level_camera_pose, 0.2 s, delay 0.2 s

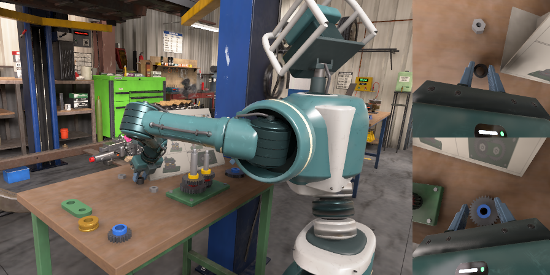R 143 373 1228, -55 81 19, 31 0 95, 58. L -244 414 1064, -38 82 44, 75 0 66, 30. Base. Camera 1305, 1 22 98, 100 -4 0
R536593557445581519531500595058 L439603516462582544575500566030 B500500500

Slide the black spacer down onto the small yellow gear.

L451585515462582543575500566020
